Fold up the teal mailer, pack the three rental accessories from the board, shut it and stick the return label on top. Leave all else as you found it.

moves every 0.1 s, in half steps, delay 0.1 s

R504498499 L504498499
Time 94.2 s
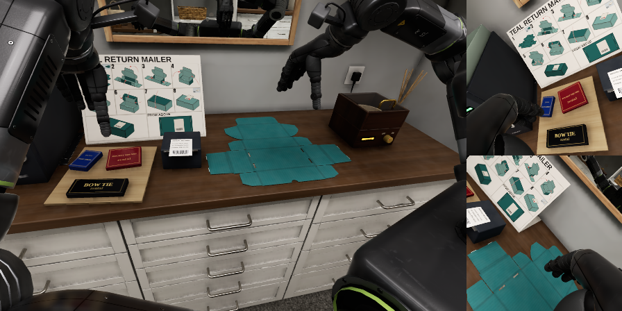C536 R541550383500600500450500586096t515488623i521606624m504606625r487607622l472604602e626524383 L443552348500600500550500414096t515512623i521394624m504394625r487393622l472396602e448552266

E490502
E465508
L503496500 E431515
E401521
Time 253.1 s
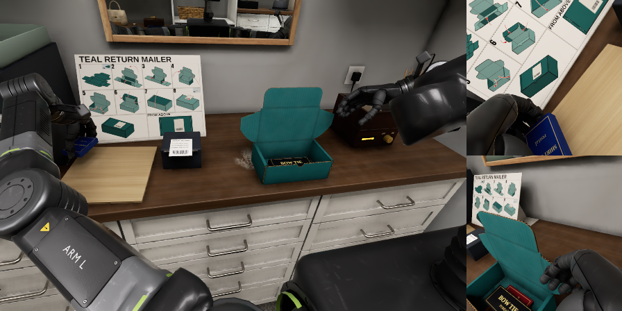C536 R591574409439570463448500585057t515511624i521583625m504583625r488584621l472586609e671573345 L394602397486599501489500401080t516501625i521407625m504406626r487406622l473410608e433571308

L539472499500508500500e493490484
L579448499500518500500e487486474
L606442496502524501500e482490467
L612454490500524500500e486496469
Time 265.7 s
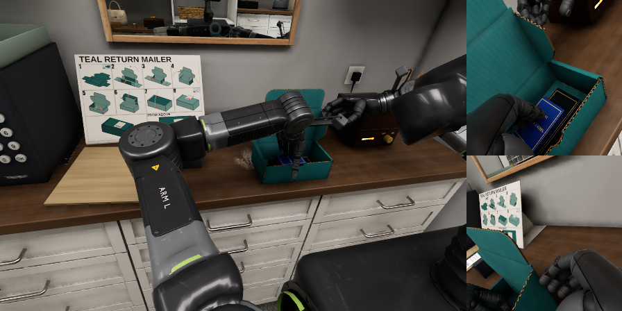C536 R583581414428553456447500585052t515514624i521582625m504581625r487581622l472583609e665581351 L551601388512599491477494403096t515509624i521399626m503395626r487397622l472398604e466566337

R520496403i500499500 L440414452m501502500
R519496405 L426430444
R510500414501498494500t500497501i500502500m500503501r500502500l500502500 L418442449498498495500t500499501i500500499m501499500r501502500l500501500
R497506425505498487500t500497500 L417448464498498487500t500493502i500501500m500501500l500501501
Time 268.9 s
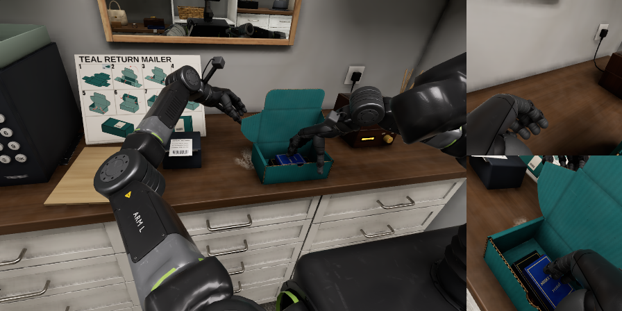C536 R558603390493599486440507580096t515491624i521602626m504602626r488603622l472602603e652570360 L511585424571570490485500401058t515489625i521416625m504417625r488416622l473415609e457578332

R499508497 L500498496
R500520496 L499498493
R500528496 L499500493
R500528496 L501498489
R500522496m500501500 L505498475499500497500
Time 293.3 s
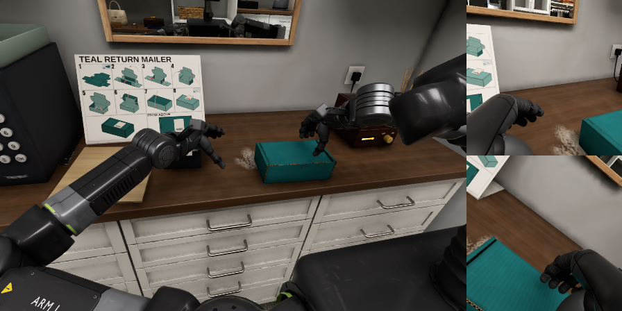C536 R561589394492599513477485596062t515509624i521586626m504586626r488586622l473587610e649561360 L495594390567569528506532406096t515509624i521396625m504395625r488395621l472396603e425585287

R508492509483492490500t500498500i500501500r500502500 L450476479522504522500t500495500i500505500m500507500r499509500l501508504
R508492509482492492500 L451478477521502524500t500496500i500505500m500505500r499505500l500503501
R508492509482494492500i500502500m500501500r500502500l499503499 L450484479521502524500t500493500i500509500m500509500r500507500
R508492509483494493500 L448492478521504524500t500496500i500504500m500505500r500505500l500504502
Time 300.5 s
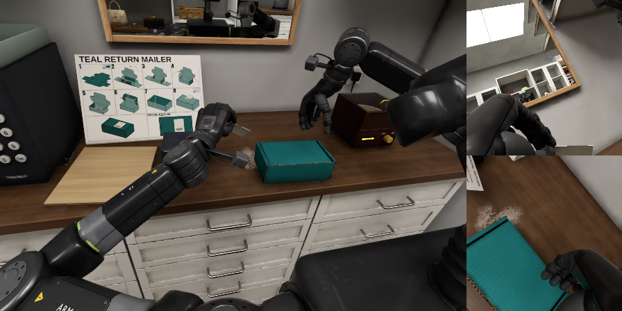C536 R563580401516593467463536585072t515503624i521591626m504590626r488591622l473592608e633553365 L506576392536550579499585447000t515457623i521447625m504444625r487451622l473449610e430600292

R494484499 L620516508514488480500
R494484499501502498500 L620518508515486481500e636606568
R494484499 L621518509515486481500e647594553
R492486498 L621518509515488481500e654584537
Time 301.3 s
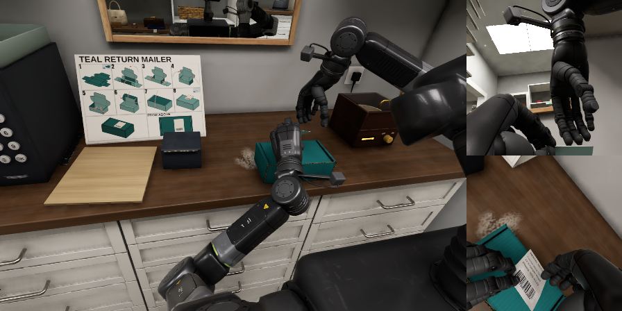C536 R560575401516593468464536586072t515503624i521591626m504590626r488591622l473592608e628549365 L551583397533525591530588465000t515457623i521447625m504444625r487451622l473449610e482637314

R486540485 L502532497
R487542486 L495534497
R493536489 L497530494
R498530495 L501522489
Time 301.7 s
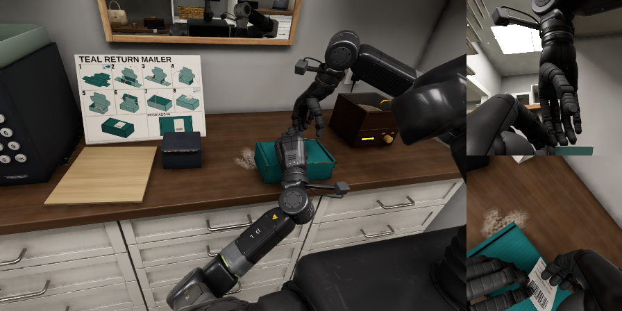C536 R558583399516593468463536586072t515503624i521591626m504590626r488591622l473592608e629553366 L553590397532524592532589466000t515457623i521447625m504444625r487451622l473449610e487641310

R499524497 L502520488
R499524497 L501518487
R498524499 L500520488
R499522497 L500518488
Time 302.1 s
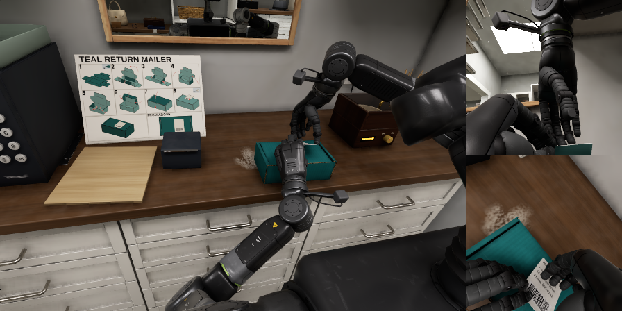C536 R558588399516593468464536586072t515503624i521591626m504590626r488591622l473592608e630556366 L553594395532524592531589466000t515457623i521447625m504444625r487451622l473449610e487643306

R499514497 L499512493
hold
hold
hold
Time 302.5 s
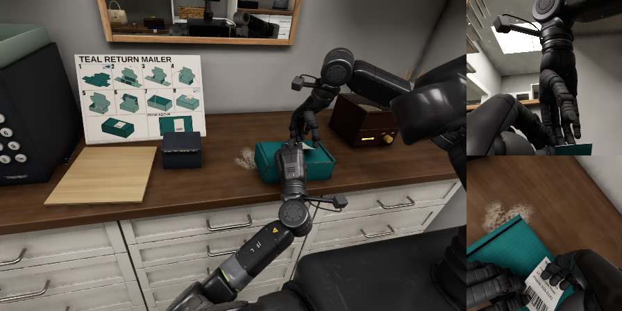C536 R558591399516593468464536586072t515503624i521591626m504590626r488591622l473592608e631558367 L553596394532524592531589466000t515457623i521447625m504444625r487451622l473449610e487645304

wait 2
R498496496 L496498495
Le491496504
Lt500489496
R497496498 L498496499
hold
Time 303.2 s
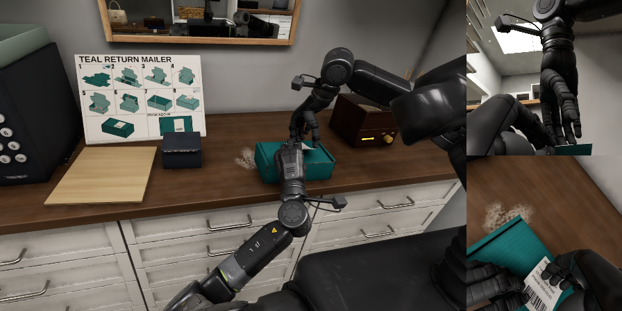C536 R558591398516593468464536586072t515503624i521591626m504590626r488591622l473592608e631558367 L553596394532524592531589466000t515457623i521447625m504444625r487451622l473449610e485644304

hold
R499506497 L498500499
R499516497 L500502500
R499522497 L499504502
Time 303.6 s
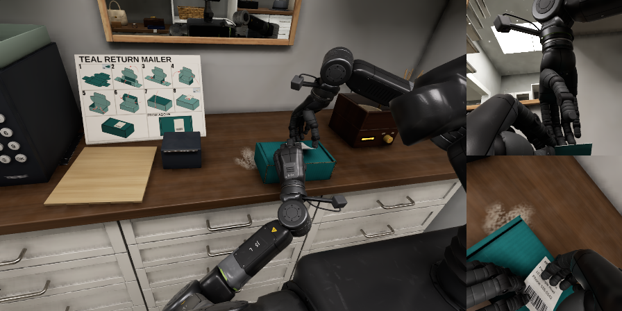C536 R558591399516593468463536586072t515503624i521591626m504590626r488591622l473592608e630558367 L553596394532524592531589466000t515457623i521447625m504444625r487451622l473449610e485644304

R499520497499498502500 L499502502
R499520497
R499520497
R499520497e504506500 L499498497
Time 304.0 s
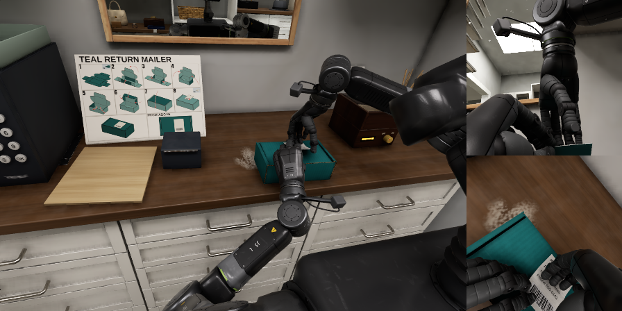C536 R558596398516593467463536585072t515503624i521591626m504590626r488591622l473592608e631560367 L553597394532524592531589466000t515457623i521447625m504444625r487451622l473449610e485644304

R499522497e505502498 Lm500504498r500501500
R502520497e502506501
Ri500505500
Ri500506500m499502500 Lt503487495i500505498
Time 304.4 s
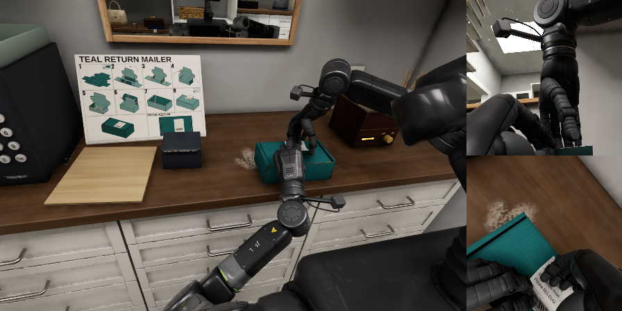C536 R557597399514594469462534586069t515503624i521587626m504589625r488591622l473592608e632560367 L553597394532524592531589466000t513458624i521449625m504444625r487451622l473449610e485644304

Ri500507500m499503500
Ri499508499
Ri499509499m500504500 Lt502493498i500502500m500502500
R502520497i500510499m500504500 L499494497t500501500i500499500m500499500
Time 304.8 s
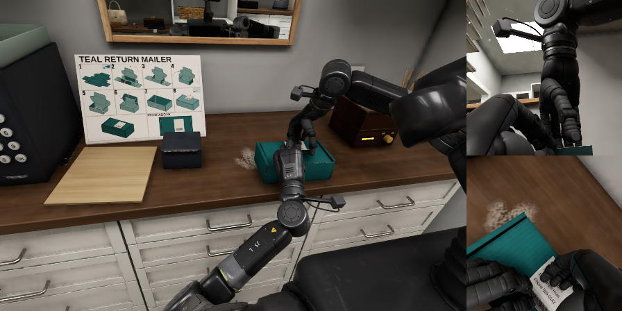C536 R557597399514594469462534586070t515503624i521587625m504589625r488591622l473592608e633561367 L553597394532524592531589466000t513458623i521451624m504446624r487452622l473449610e486644304

R502522497i500510499 Lt500502500i500497500m500498500r500499500l500499500
R502524497i500511499 L499494497t500502500i500497500m500497500r500498500l500498500
Ri500512499m500505501 L497496494t501499499i500499500m500499500r500499500l500499500
Ri500513499 L496496486t501499499i500499500m500499500r500499500l500499500
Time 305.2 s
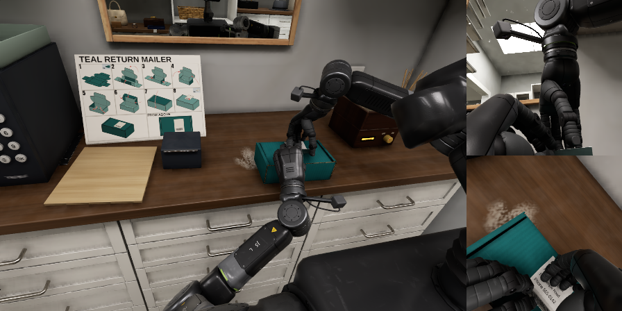C536 R557597399514594470462533586070t515503624i521587625m504589625r488591622l473592608e633561367 L553597394532524592531589466000t512461624i521448624m504444625r488451622l473448609e486644304

L493496480t501504499i500493500m500494500r500493500l500495500
Ri500514499 L492498477t501506501i500492501m500495501r500487501l500489500
Ri500514499m500505501 L493498480t502507501i500492501m500496500r500490500
Ri500515498 L495498481m500499500r500494500
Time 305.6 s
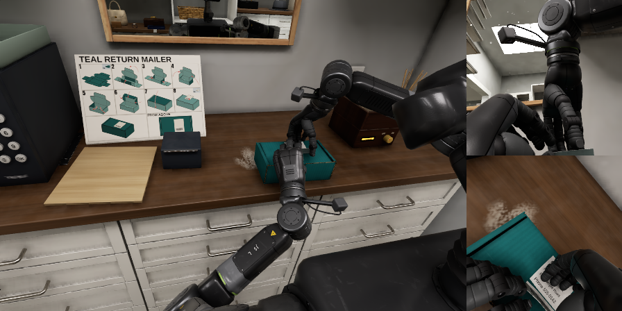C536 R557597398514595470462533586071t515503624i521588625m504590625r488591622l473592608e633561367 L552596391532524592531589466008t513464623i521442625m504439625r487444622l473443609e485645303

Ri500515498 L494500487l500497500
Ri500516498m501505501
L497500501
Ri500516498
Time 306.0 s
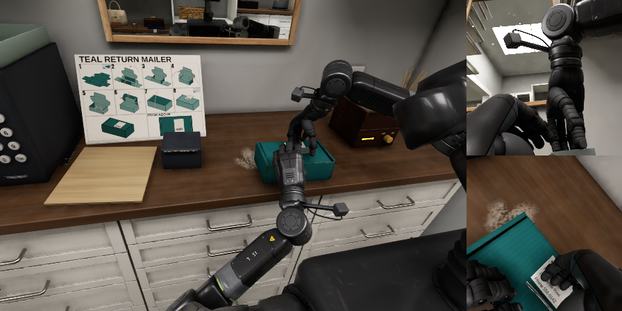C536 R557597398514595470462533586071t515503624i521588626m504591625r488591622l473592608e633561367 L551596387532524592531589466014t515468624i521438625m504438625r487438622l473436610e484646301

Ri500517497
Rm501504501
Ri500517497
Ri500518497m501504502 L499502506
L498502508
L498502508
Ri500518496
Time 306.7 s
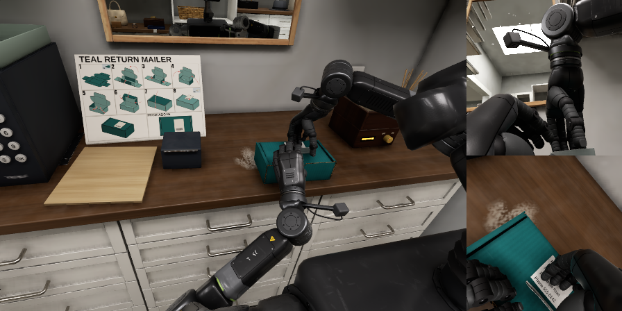C536 R557597398514595471462532586072t515503624i521590626m504591625r488591622l473592608e633561367 L551596388532524592531589466015t515468624i521438625m504438625r487438622l473436610e484646301

hold
Rm501504501
hold
L481494496497502501500t500501500i500499500r500499500l500499500
L449482485493502505500e442480497
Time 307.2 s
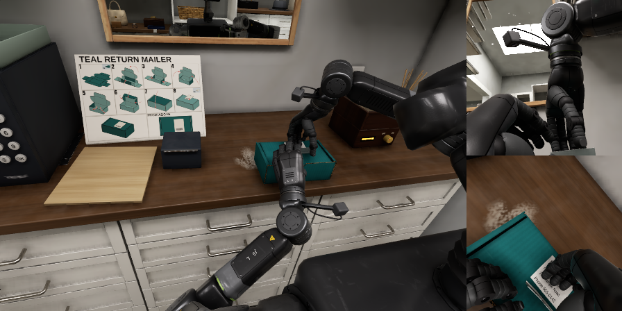C536 R557597398514595471462532587073t515503624i521591625m504591626r488591622l473592608e633561367 L551596388532524592531589466015t515468624i521438625m504438625r487438622l473436610e484646301

L429472483489504512500t500503500i500498500m500498500r500498500l500498500e410462504
Rm501503501 L432472489484508521500e402446518
Ri500515497 L444476501481510526500t500503500i500497500m500497500r500497500l500497500e406436527
Rm501503500 L453478506479510529500i500498500
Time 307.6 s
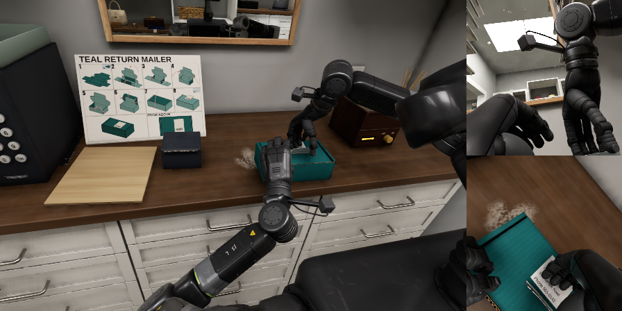C536 R557597398514595471462532587073t515503624i521592625m504591626r488591622l473592608e633561367 L541592385533532589524588459019t515470624i521437625m504437625r487436622l472434610e470640302

L457480508479510529500t500502500i500497500m500497500r500497500l500497500
Ri500514497 L458482506480510528500
L457482508480510528500t500503500i500498500m500497500r500498500l500498500
L457480508480510528500
